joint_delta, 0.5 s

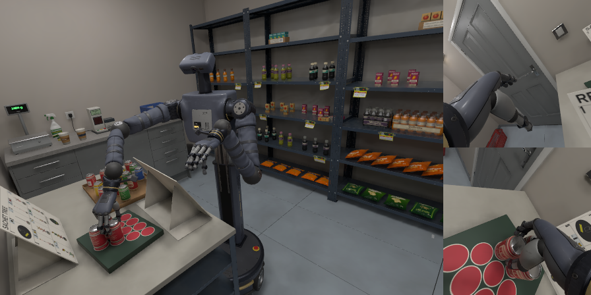R joints 83 24 -104 66 65 -41 43, 701 -108 106, 0 0 -100, 96 26 0, 59, tips 15 9 124, 24 83 125, 6 83 125, -10 41 60, -22 40 54. L joints 22 15 -4 137 7 -86 13, 538 225 327, 57 0 -82, -82 0 -57, 96, tips 15 12 123, 21 -106 124, 4 -106 125, -13 -107 122, -28 -104 102. Torso joints 801. Base. Camera 1188 694 694, -82 -45 -34, -45 89 -9

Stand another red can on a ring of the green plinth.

R548535505563520460497503t500499500i499502500m500502500r500500505l500498505 L498500499500499502500500 T501 B500500500
